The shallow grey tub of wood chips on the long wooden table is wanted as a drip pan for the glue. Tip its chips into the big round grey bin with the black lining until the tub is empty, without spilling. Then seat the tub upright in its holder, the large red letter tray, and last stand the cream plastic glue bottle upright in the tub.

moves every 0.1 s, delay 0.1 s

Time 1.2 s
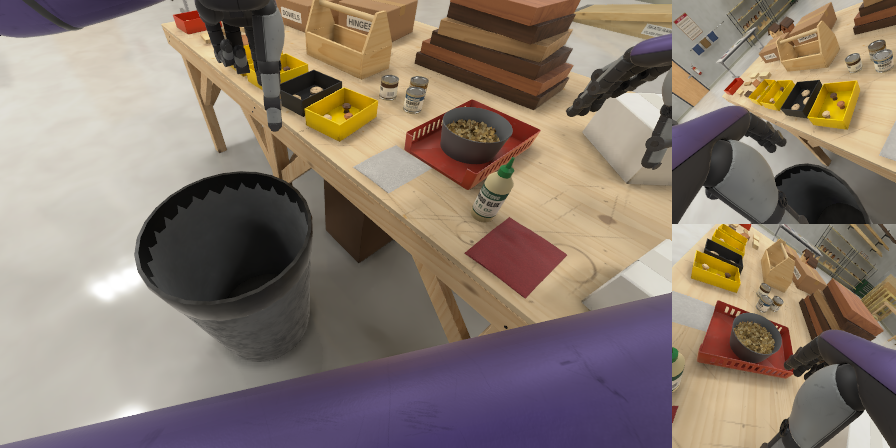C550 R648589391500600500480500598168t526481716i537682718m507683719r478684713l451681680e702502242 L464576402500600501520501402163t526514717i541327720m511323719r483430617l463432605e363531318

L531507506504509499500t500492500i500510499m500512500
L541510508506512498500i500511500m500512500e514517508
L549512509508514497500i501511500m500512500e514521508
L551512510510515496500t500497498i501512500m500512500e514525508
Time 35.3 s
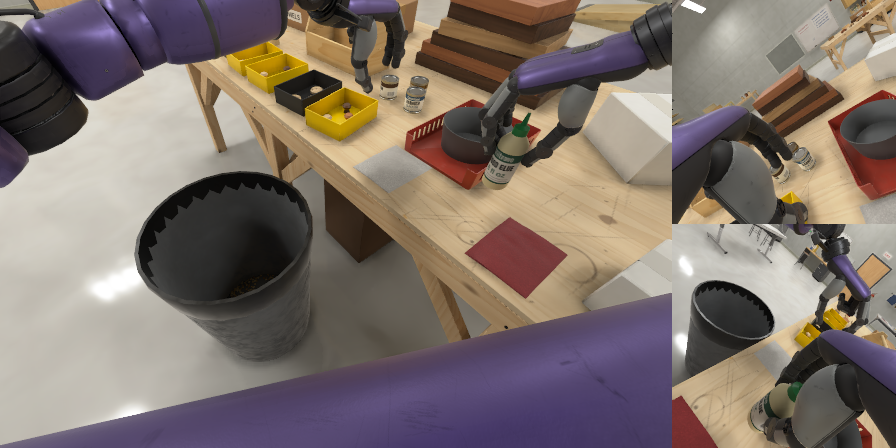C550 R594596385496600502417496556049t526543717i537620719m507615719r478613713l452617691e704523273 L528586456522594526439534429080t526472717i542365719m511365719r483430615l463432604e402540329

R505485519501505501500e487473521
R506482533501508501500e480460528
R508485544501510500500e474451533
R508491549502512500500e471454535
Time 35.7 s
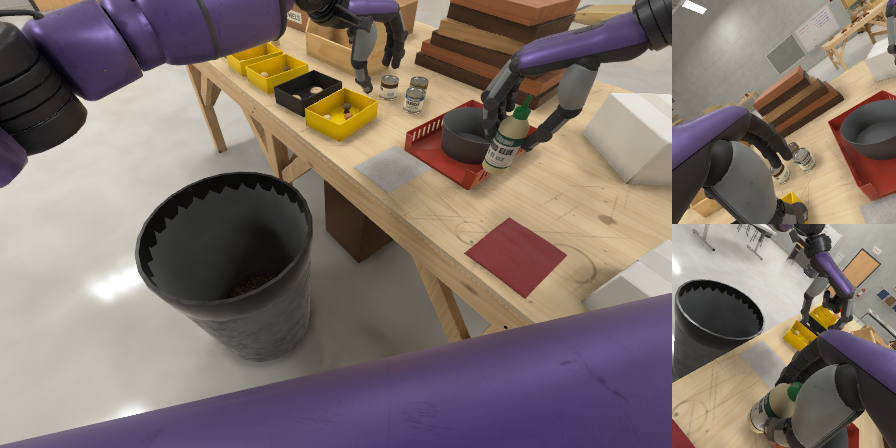C550 R596590397496600502422496563049t526543717i537620719m507615719r478613713l452617691e699510280 L527586456523594526439535429080t526472717i542365719m511365719r483430615l463432604e401540329

R509494551503513501500e470461536
R510495552503513501500
R510496553504513501500
R509497553505513501500
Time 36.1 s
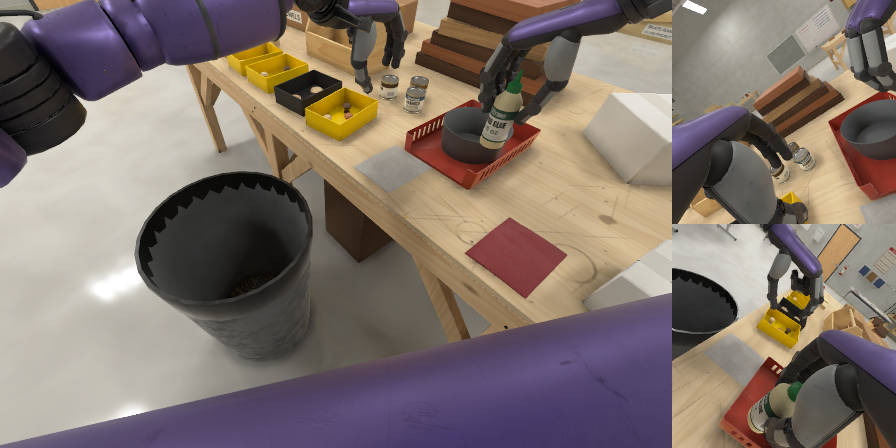C550 R600588420497600500434498576049t526543717i537620719m507615719r478613713l452617691e687496293 L527586456523594526439535429080t526472717i542365719m511365719r483430615l463432604e401540329

R509502549505512500500
R509506545505511500500
R507514538505509500500t499512498e472494537
R506522530505507500500e475499534
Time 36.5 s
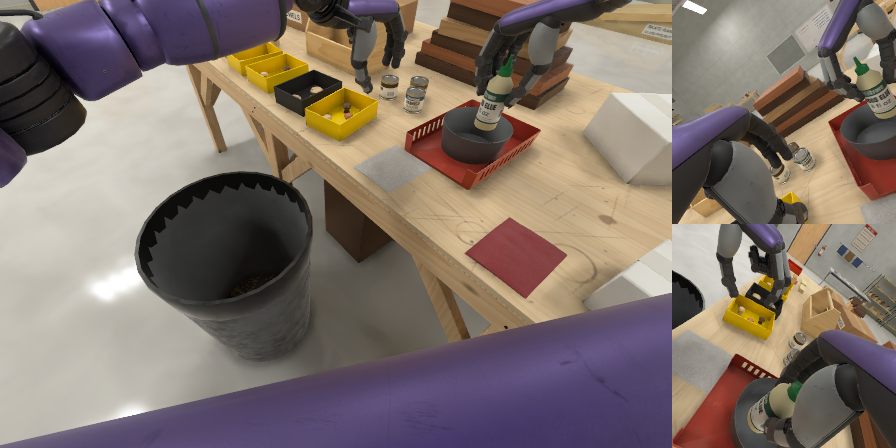C550 R603590438497600500446498584049t526543717i537620719m507615719r478613713l452617691e679492302 L527586456523594526439535429080t526472717i542365719m511365719r483430615l463432604e401540329

R504525520505505500500e481504529
R503523511505503500500e486507524
R502516504e489505519
R501510500
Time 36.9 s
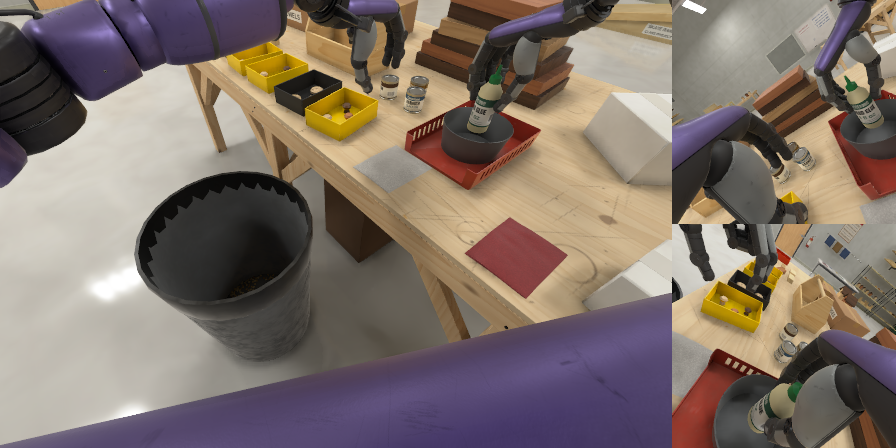C550 R604601449497600502452497588049t525543718i537620719m507615719r478613713l452617691e674493310 L527586456523594526439534429080t526472717i542365719m511365719r483430615l463432604e401540329

R501504498
hold
hold
hold
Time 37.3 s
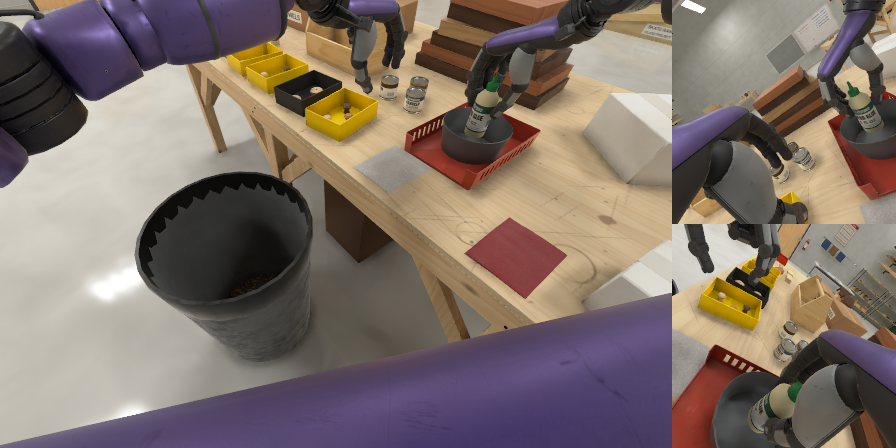C550 R604605449497600505452494588049t525543718i537620719m507615719r478613713l452617691e674493310 L527586456522594526439534429080t526472717i542365719m511365719r483430615l463432604e402540329

hold
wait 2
R501496498
hold
hold
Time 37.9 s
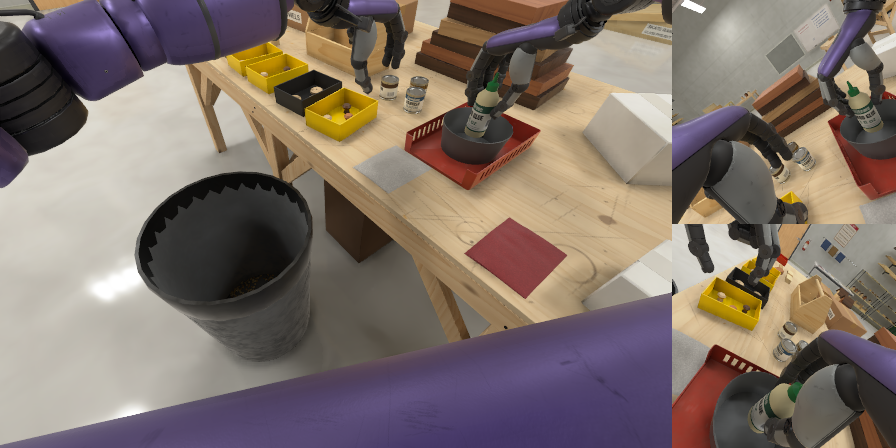C550 R605604449497600505452494588049t525543718i537620719m507615719r478613713l452617691e674493310 L527586456522594526439534429080t526472717i542365719m511365719r483430615l463432604e402540329

hold
R500500498
R500503498
R501507498
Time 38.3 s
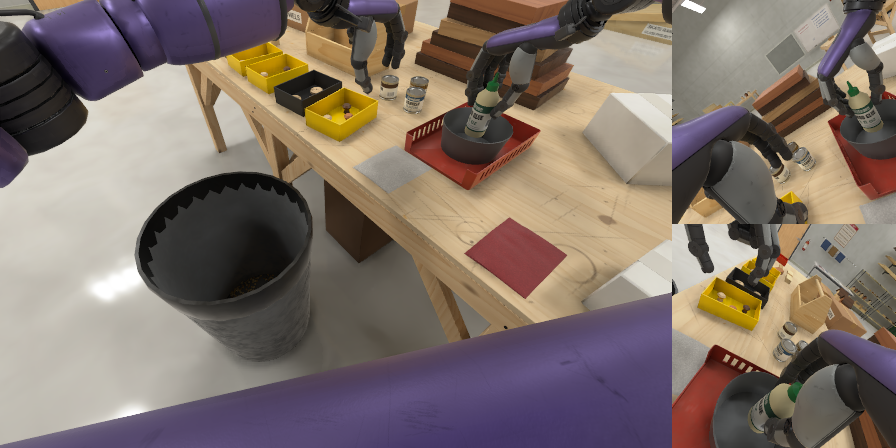C550 R605605449497600505452494588049t525543718i537620719m507615719r478613713l452617691e674493311 L527586456522594526439534429080t526472717i542365719m511365719r483430615l463432604e402540329

R501511498
R501514499
R501515499
R501513499
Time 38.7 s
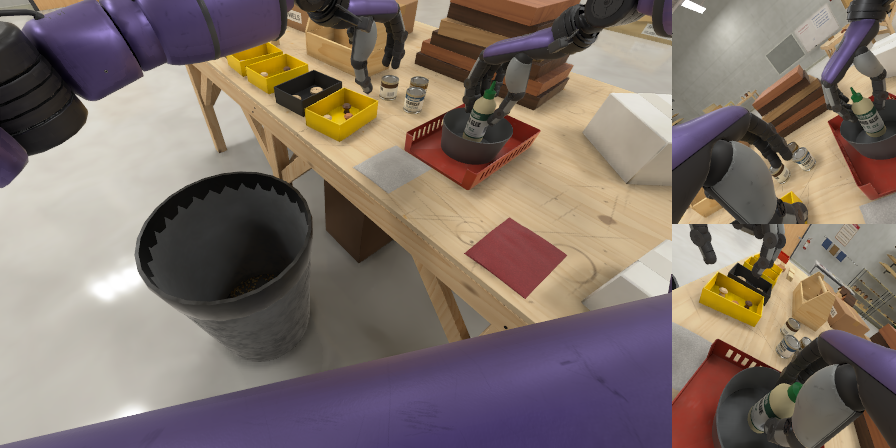C550 R605612450497600504452495588049t525543718i537620719m507615719r478613713l452617691e674495312 L527586456522594526439534429080t526472717i542365719m511365719r483430615l463432604e402540329

R501511498
R501507498
R500503498
R500501498t501512498i499494499
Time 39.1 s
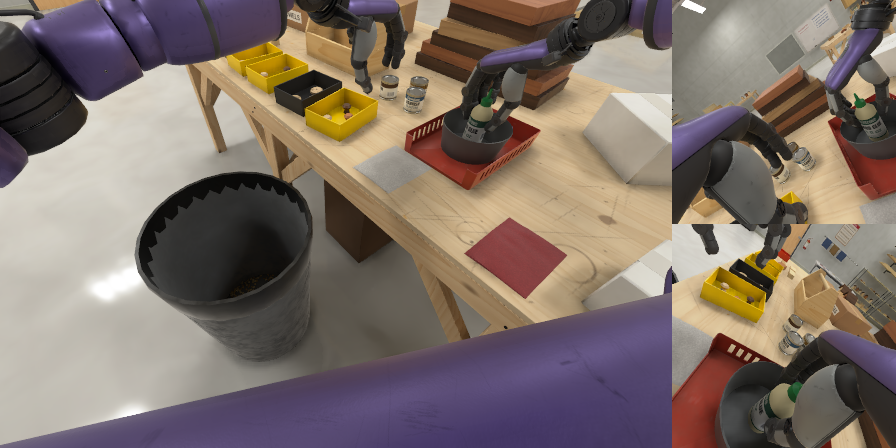C550 R605616450497600505452495588049t525543718i537620719m507615719r478613713l452617691e674497314 L527586456522594526439534429080t526472717i542365719m511365719r483430615l463432604e402540329

R500500498
hold
hold
hold
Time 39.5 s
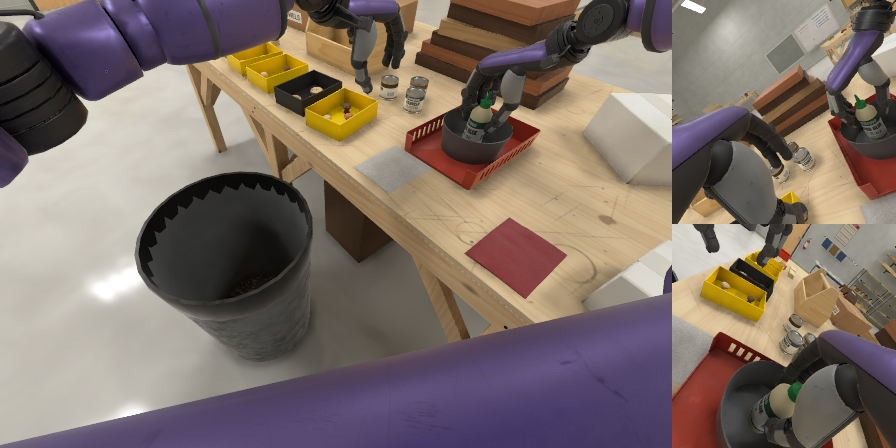C550 R605617450497600505452494588049t525543718i536620719m507615719r478613713l452617691e674497314 L527586456522594526439534429080t526472717i542365719m511365719r483430615l463432604e402540329

R501498498t501506499i500497499m501497499
Rt499500500i500499500m500499500
Rt500499500i500502500m500502500r500502500l500502500
Rt500498500i500503500m500503500r500503500l500503500
Rt500497500i500504500m500504500r500505500l500505500
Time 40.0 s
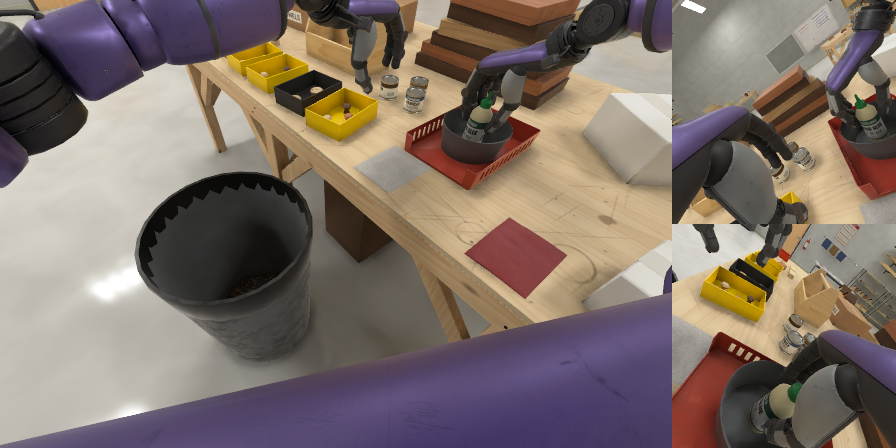C550 R605617450497600505452494588052t525541718i536621719m507617719r478615713l452618691e674497314 L527586456522594526439534429080t526472717i542365719m511365719r483430615l463432604e402540329

R500499498t500493500i500507500m500511500r500512500l500512500
Rt501486500i500515500m500518500r500516500l500520500
Rt501480500i500521500m500520500r500518500l500525500
Rt501486500i500515500m500516500r500518500
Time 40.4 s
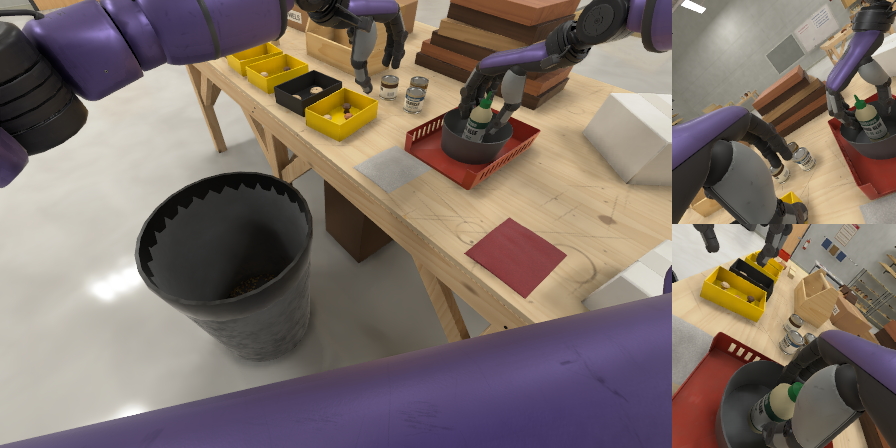C550 R605617450497600505452494588070t526533718i536630719m507629719r478627713l452632691e674497314 L527586456522594526439534429080t526472717i542365719m511365719r483430615l463432604e402540329

Rr500513500
hold
hold
hold
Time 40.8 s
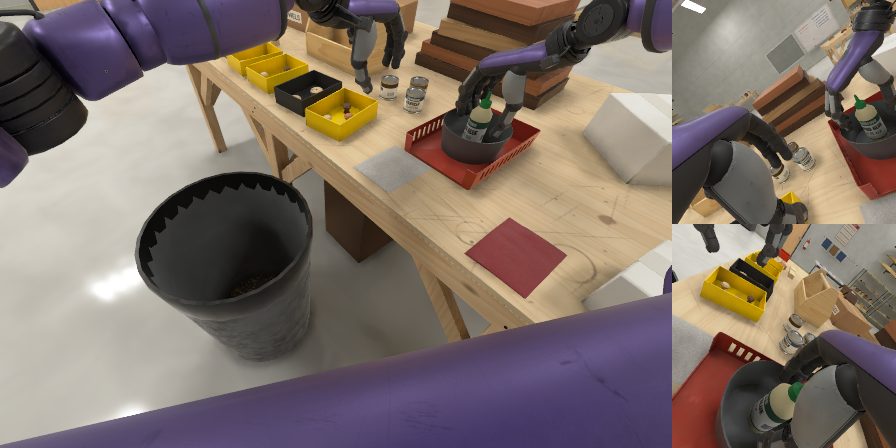C550 R605617450497600505452494588100t526519718i536645719m507645719r478645713l452649691e674497314 L527586456522594526439534429080t526472717i542365719m511365719r483430615l463432604e402540329

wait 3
R500496498
R500494498
R500488498
R501481498
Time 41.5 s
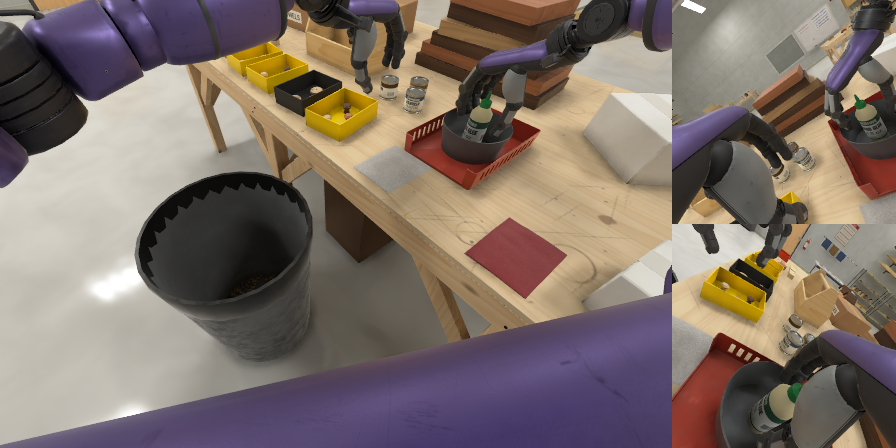C550 R605616450497600505452494588100t526519718i536645719m507645719r478645713l452649691e674497313 L527586456522594526439534429080t526472717i542365719m511365719r483430615l463432604e402540329

R501473498e490497509
R500466498
R501463497
R503462494501500500500
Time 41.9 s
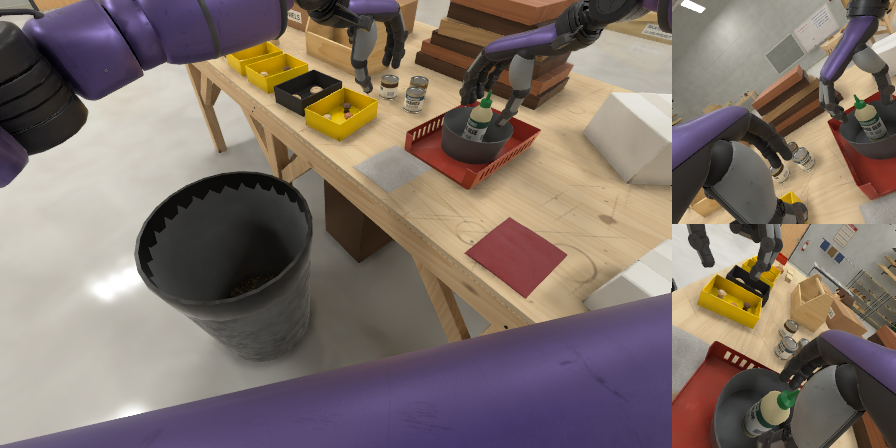C550 R605606450496600505452494588100t526519718i536645719m507645719r478645713l452649691e674493310 L528586456522594526439534429080t526472717i542365719m511365719r483430615l463432604e402540329

R506464488503500501500
R510467482505500502500
R512471478506500504500
R513476477506500504500e517510482
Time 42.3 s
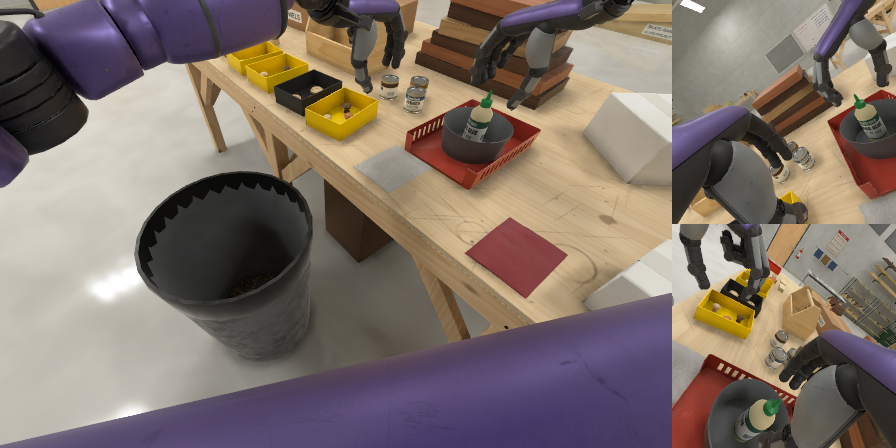C550 R607591446495599511453488587100t526519718i536645719m507645719r478646713l452649691e680491300 L528586456522594525439534429080t526472717i542365719m511365719r483430615l463432604e402540329

R512484480504500503500e511509489
R508489486501499501500
R505495491499499500500
R503497496
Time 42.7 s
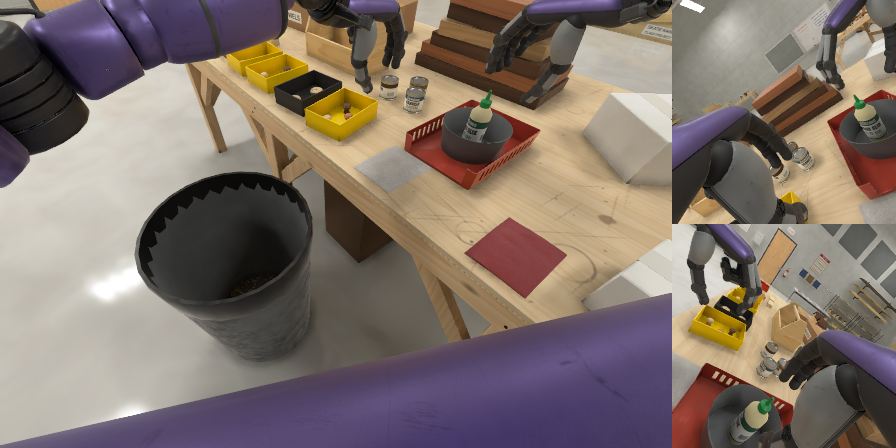C550 R610583439488597522454475585100t526519718i536645719m507645719r478646713l452649691e691497286 L527586456522594526439534429080t526472717i542365719m511365719r483430615l463432604e402540329

hold
hold
hold
hold
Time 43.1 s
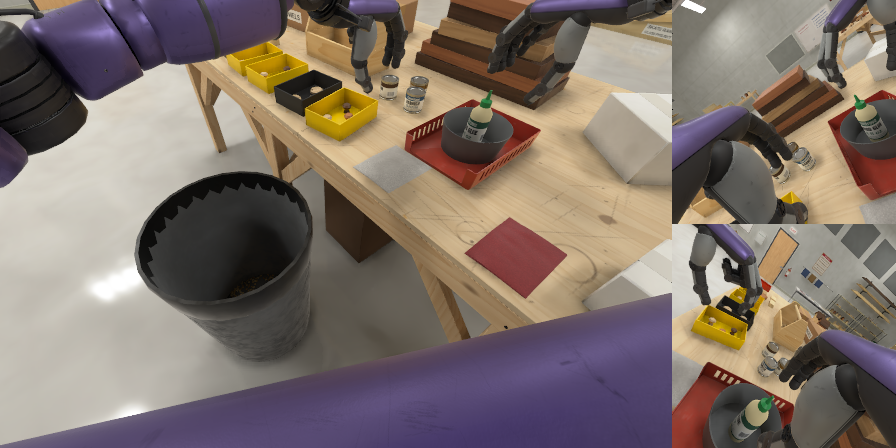C550 R611583439489597520453477585100t526519718i536645719m507645719r478646713l452649691e691497286 L527586456522594526439534429080t526472717i542365719m511365719r483430615l463432604e402540329

hold
hold
hold
hold
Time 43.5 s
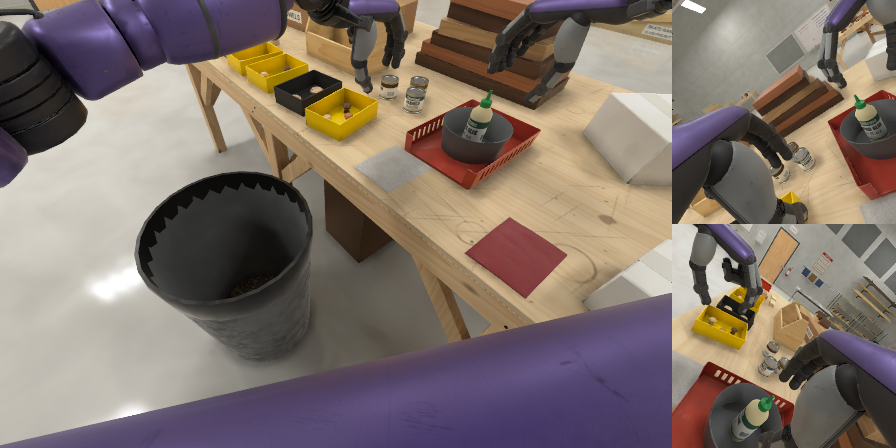C550 R611583439489597520453477585100t526519718i536645719m507645719r478646713l452649691e691497286 L527586456522594526439534429080t526472717i542365719m511365719r483430615l463432604e402540329

hold
hold
hold
hold
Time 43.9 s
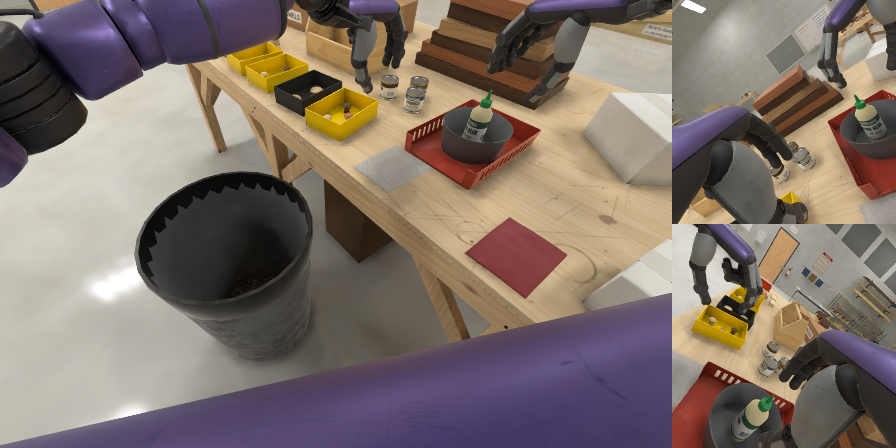C550 R611583439489597520453477585100t526519718i536645719m507645719r478646713l452649691e691497286 L527586456522594526439534429080t526472717i542365719m511365719r483430615l463432604e402540329

done
